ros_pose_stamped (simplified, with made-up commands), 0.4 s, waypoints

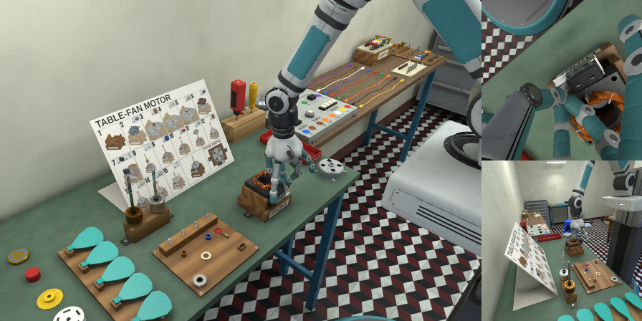R 467 83 109, -14 -5 -99, 99 -2 -14, 3, tips 0 -8 146, 89 -29 145, 6 8 147, -6 9 148, -89 -29 145. Base. Camera 4 819 761, 54 -62 -57, -74 -68 4
pose: {position: {x: 0.4671, y: 0.0832, z: 0.1088}, orientation: {x: -0.712, y: -0.698, z: 0.069, w: 0.031}}
gripper: {position: 0.0033}
thumb: {thumb_x: 0.0000, thumb_y: -0.0080, thumb_z: 0.1457}
index: {index_x: 0.0893, index_y: -0.0287, index_z: 0.1450}
middle: {middle_x: 0.0056, middle_y: 0.0085, middle_z: 0.1465}
ring: {ring_x: -0.0063, ring_y: 0.0088, ring_z: 0.1476}
little: {little_x: -0.0892, little_y: -0.0291, little_z: 0.1449}
base: {forward: 0.0000, left: 0.0000, turn_left: 0.000}

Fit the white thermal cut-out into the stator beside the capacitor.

pose: {position: {x: 0.4649, y: 0.0833, z: 0.1067}, orientation: {x: -0.714, y: -0.700, z: 0.020, w: 0.005}}
gripper: {position: 0.0000}
thumb: {thumb_x: -0.0010, thumb_y: 0.0068, thumb_z: 0.1359}
index: {index_x: 0.0892, index_y: -0.0286, index_z: 0.1451}
middle: {middle_x: -0.0054, middle_y: -0.0065, middle_z: 0.1345}
ring: {ring_x: 0.0007, ring_y: 0.0016, ring_z: 0.1425}
little: {little_x: -0.0899, little_y: -0.0292, little_z: 0.1450}
